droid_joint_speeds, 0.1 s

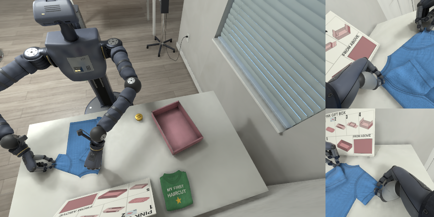R joints 80 59 -99 89 99 -18 39, 637 -230 792, 8 67 -74, 100 -8 3, 0, tips 18 36 123, 16 57 125, 7 44 73, -9 41 65, -21 39 59. L joints 88 14 -95 59 83 -47 14, 704 6 816, 2 -1 -100, -81 58 -2, 0, tips 15 -39 125, 16 -53 126, 7 -45 63, -10 -43 56, -22 -42 51. Torso joints 551. Base. Camera 955 269 1677, -50 18 -85, 27 96 5

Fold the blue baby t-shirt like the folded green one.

[-0.01, 0.00, 0.00, 0.00, 0.01, 0.00, -0.01, 0.98, 0.000, 0.000, 0.000, 0.000, 0.000, 0.000, 0.000, 0.000, 0.000, 0.000, 0.000, 0.000, 0.000, 0.000, 0.000, 0.01, 0.05, -0.03, 0.08, -0.10, 0.01, 0.18, 1.00, 0.000, 0.000, 0.000, 0.000, 0.000, 0.000, 0.000, 0.000, 0.000, 0.000, 0.000, 0.000, 0.000, 0.000, 0.000, 0.000, 0.000, 0.000, 0.00]
